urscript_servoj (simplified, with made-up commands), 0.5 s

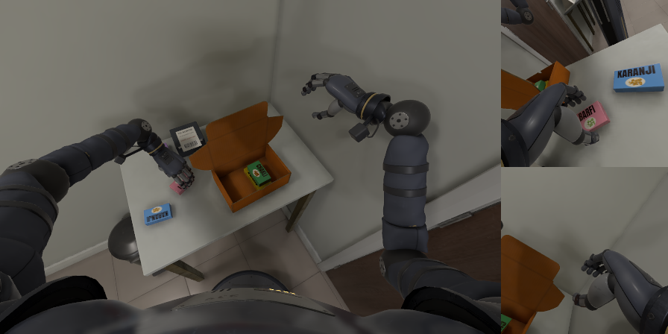R joints 18 18 0 116 54 -64 -18, 571 -149 358, 45 43 -79, 66 44 61, 50, tips 15 15 124, 21 79 125, 4 79 125, -12 80 122, -27 82 109. L joints 55 38 -80 50 111 -80 -122, 495 288 47, 0 -1 -100, 56 83 -1, 72, tips 15 -3 125, 21 -90 125, 4 -90 125, -13 -90 122, -27 -91 109. Torso joints 840. Base. Head 2 57. Camera 119 3 738, 54 1 -84, 3 -100 0
right: servoj([0.3190, 0.3088, 0.0041, 2.0293, 0.9413, -1.1109, -0.3074])
right: rq_move(123)
right: set_thumb([0.015, 0.015, 0.124])
right: set_index([0.021, 0.079, 0.125])
right: set_middle([0.004, 0.079, 0.125])
right: set_ring([-0.012, 0.080, 0.122])
right: set_little([-0.027, 0.082, 0.109])
left: servoj([0.9578, 0.6604, -1.4017, 0.8772, 1.9428, -1.4025, -2.1320])
left: rq_move(64)
left: set_thumb([0.015, -0.003, 0.125])
left: set_index([0.021, -0.090, 0.125])
left: set_middle([0.004, -0.090, 0.125])
left: set_ring([-0.013, -0.090, 0.122])
left: set_little([-0.027, -0.091, 0.109])
set_torso([0.840])
set_base([0.000, 0.000, 0.0000])
set_head([0.0278, 1.0007])

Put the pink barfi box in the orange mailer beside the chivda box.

right: rq_move(122)
right: set_thumb([0.015, 0.014, 0.124])
right: set_middle([0.004, 0.080, 0.125])
left: servoj([0.9262, 0.5993, -1.3938, 0.7645, 1.9304, -1.3874, -2.1868])
left: rq_move(104)
left: set_thumb([0.015, -0.010, 0.125])
left: set_index([0.021, -0.081, 0.125])
left: set_middle([0.004, -0.081, 0.125])
left: set_ring([-0.013, -0.081, 0.122])
left: set_little([-0.027, -0.086, 0.109])
set_base([0.000, 0.000, -0.0006])
